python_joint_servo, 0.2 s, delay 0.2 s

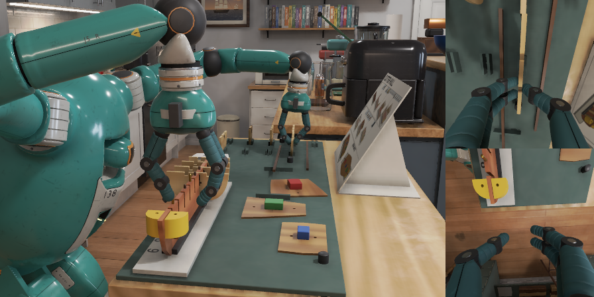R joints 114 108 -69 98 108 -103 20, 435 -466 166, 2 1 -100, 100 0 2, 34, tips 0 -26 145, 12 25 146, -12 25 147. L joints 117 80 -86 76 -75 93 21, 567 390 65, -6 0 -100, 100 -1 -6, 4, tips 0 11 146, 12 -9 147, -12 -9 147. Torso joints 381. Base. Camera 594 -1109 384, -16 96 -23, 99 16 0
right.servo_j([1.988, 1.887, -1.204, 1.710, 1.890, -1.805, 0.342])
right.gripper.move(0.034)
right.move_thumb(0.000, -0.026, 0.145)
right.move_index(0.012, 0.025, 0.146)
right.move_middle(-0.012, 0.025, 0.147)
left.servo_j([2.040, 1.399, -1.505, 1.334, -1.307, 1.618, 0.367])
left.gripper.move(0.004)
left.move_thumb(0.000, 0.011, 0.146)
left.move_index(0.012, -0.009, 0.147)
left.move_middle(-0.012, -0.009, 0.147)
torso.move(0.381)
base.move(0.000, 0.000, 0.000)

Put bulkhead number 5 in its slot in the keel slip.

right.move_index(0.012, 0.026, 0.146)
left.servo_j([2.052, 1.399, -1.501, 1.328, -1.306, 1.636, 0.365])
left.gripper.move(0.000)
left.move_thumb(0.000, -0.007, 0.138)
left.move_index(0.012, 0.004, 0.141)
left.move_middle(-0.012, 0.003, 0.141)
